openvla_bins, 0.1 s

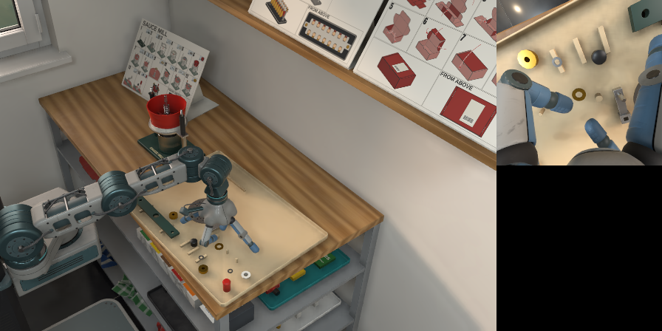R -89 218 1674, -1 78 63, 48 -55 69, 30, tips 0 -25 127, 124 0 138, 0 25 127, -124 0 138. Base. Camera 1263, 1 -78 -63

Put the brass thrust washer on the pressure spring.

128 131 130 128 128 128 48 128 129 127 128 128 128 128 127 128 128 128 128 128 128 128
